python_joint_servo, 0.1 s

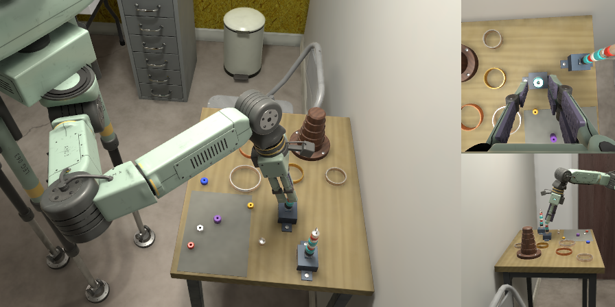R joints 44 105 -77 109 -85 83 44, 737 133 113, 30 14 -94, 41 -91 0, 36. Torso joints 573. Base. Camera 911 -391 875, -34 54 -77, 84 54 1
arm.servo_j([0.774, 1.827, -1.338, 1.906, -1.481, 1.451, 0.761])
arm.gripper.move(0.036)
torso.move(0.573)
base.move(0.000, 0.000, 0.000)

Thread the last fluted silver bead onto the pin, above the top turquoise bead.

arm.servo_j([0.862, 1.836, -1.293, 2.007, -1.446, 1.469, 0.798])
